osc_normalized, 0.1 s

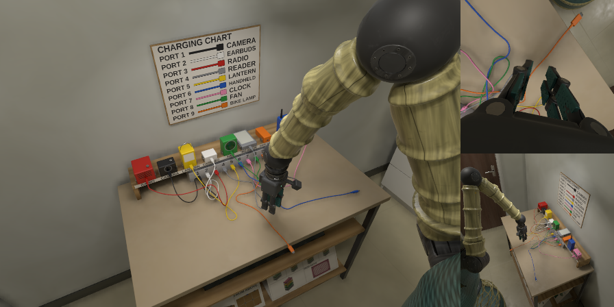R 491 -405 102, 4 -1 -100, 45 89 1, 28. Base. Camera 477 211 852, 18 -74 -64, -98 -19 -5

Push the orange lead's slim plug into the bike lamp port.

[-0.054, 0.080, -0.062, -0.006, -0.009, -0.148, 0.51, 0.000, 0.000, 0.000]
